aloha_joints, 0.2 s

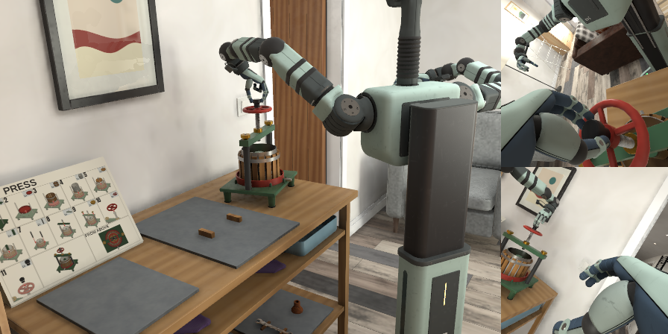R joints 146 93 55 105 40 -51 -82, 428 -297 352, 6 66 -74, 59 58 56, 60, tips 13 3 105, 20 76 105, 5 76 105, -8 34 55. L joints 141 29 13 58 9 -102 -125, 505 313 376, 0 1 -100, 38 93 1, 25, tips 19 -21 104, 20 -59 105, 4 -58 105, -9 -36 47. Torso joints 821. Base. Camera -1068 942 643, 89 -34 -30, -37 -93 -5
[2.463, 0.500, 0.233, 1.010, 0.164, -1.776, -2.173, 0.31, 0.019, -0.021, 0.104, 0.020, -0.059, 0.105, 0.004, -0.058, 0.105, -0.009, -0.036, 0.047, 2.547, 1.615, 0.952, 1.834, 0.701, -0.894, -1.435, 0.75, 0.013, 0.003, 0.105, 0.020, 0.076, 0.105, 0.005, 0.076, 0.105, -0.008, 0.034, 0.055, 0.821, 0.000, 0.000, 0.000]

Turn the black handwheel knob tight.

[2.477, 0.516, 0.244, 1.033, 0.197, -1.741, -2.139, 0.32, 0.019, -0.020, 0.104, 0.019, -0.061, 0.105, 0.004, -0.058, 0.104, -0.009, -0.036, 0.047, 2.546, 1.612, 0.950, 1.832, 0.697, -0.894, -1.434, 0.75, 0.013, 0.003, 0.105, 0.020, 0.076, 0.105, 0.005, 0.076, 0.105, -0.008, 0.034, 0.055, 0.821, 0.000, 0.000, 0.000]
